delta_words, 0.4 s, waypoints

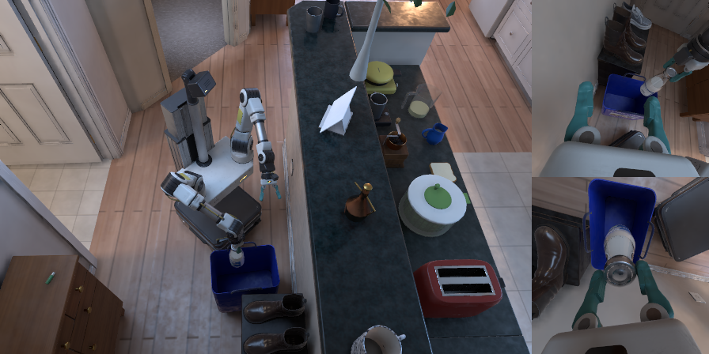R -94 1627 681, 0 100 0, -51 0 86, 41. L 64 1513 879, 11 57 -82, -99 0 -14, 72. Camera 2340, 2 83 55, 100 -3 0

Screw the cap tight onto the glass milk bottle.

R down 30 tipaway 0 close 9 L down 30 tipaway 0
